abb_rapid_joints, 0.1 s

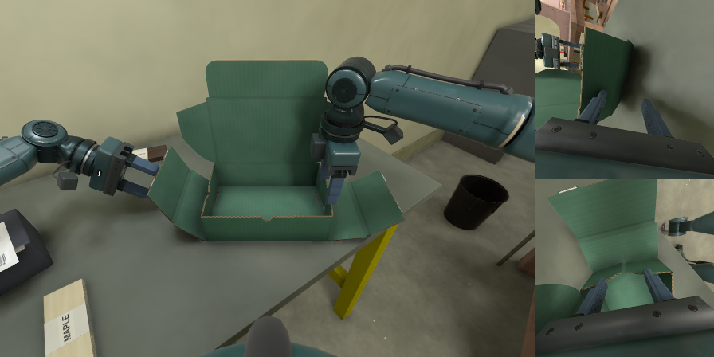R joints 89 31 -86 91 89 -93 -31, 491 -122 81, 0 0 -100, -100 -1 0, 64. L joints 63 57 -67 78 134 -72 7, 502 227 66, 0 -85 -53, -1 53 -85, 60. Torso joints 362. Base. Head 0 42. Camera 110 1 438, 75 0 -67, 0 -100 0
T_ROB_R: MoveAbsJ [88.6,31.2,-86.3,91.2,89.0,-92.8,-30.6], vmax, fine, tool0;
T_ROB_R: g_MoveTo 64.1;
T_ROB_L: MoveAbsJ [62.5,57.4,-67.4,78.3,133.7,-72.5,7.2], vmax, fine, tool0;
T_ROB_L: g_MoveTo 60.1;
Set_torso [362.4];
Set_base [0.0,0.0,0.0];
Set_head [0.1,41.9];

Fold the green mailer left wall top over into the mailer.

T_ROB_R: MoveAbsJ [87.4,30.9,-87.2,90.3,87.9,-91.4,-31.1], vmax, fine, tool0;
T_ROB_R: g_MoveTo 64.3;
T_ROB_L: MoveAbsJ [63.4,54.9,-67.7,81.7,131.3,-68.9,12.1], vmax, fine, tool0;
Set_torso [361.5];
